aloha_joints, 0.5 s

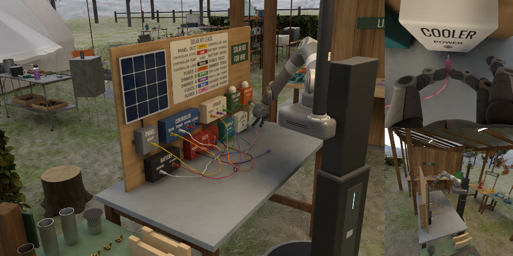R joints 47 69 29 86 -17 12 42, 722 -220 50, 47 15 -87, 31 -95 0, 5, tips 0 -17 158, 30 94 176, 0 12 161, -30 94 176. Torso joints 897. Base. Camera -923 1365 851, 78 -53 -33, -57 -82 -4
[0.823, 1.212, 0.514, 1.507, -0.292, 0.209, 0.729, 0.04, 0.000, -0.017, 0.158, 0.030, 0.094, 0.176, 0.000, 0.012, 0.161, -0.030, 0.094, 0.176, 0.897, 0.000, 0.000, 0.000]

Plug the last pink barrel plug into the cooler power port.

[0.823, 1.227, 0.529, 1.491, -0.373, 0.214, 0.804, 0.00, 0.000, -0.009, 0.153, 0.030, 0.094, 0.177, 0.000, 0.001, 0.155, -0.030, 0.093, 0.177, 0.897, 0.000, 0.000, 0.000]
